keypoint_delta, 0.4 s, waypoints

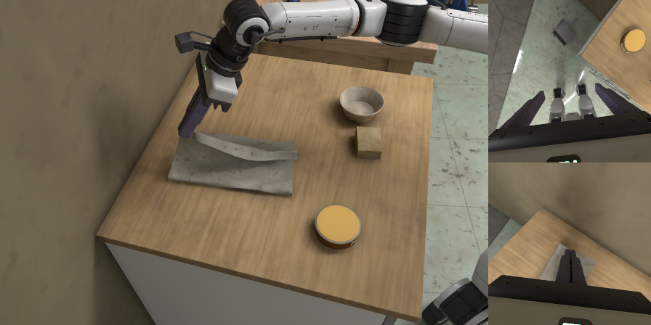R -151 621 600, -51 86 -8, -17 -1 99, 3. L 356 551 242, 0 100 0, -47 0 88, 128. Camera 730, -4 77 63, 100 6 0

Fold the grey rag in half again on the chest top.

R491543529488498532502498541 L500500500
